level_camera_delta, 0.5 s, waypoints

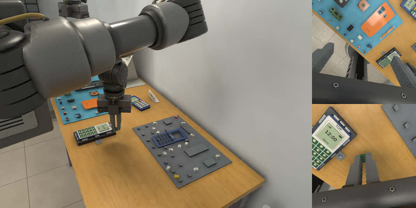R -121 465 619, 0 100 -1, 100 0 4, 8. L -312 212 878, 0 100 0, 89 0 -45, 110. Base. Camera 1384, 3 51 86, 100 -5 0

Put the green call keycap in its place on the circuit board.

R406512540500447501499 L500500500 B500500500
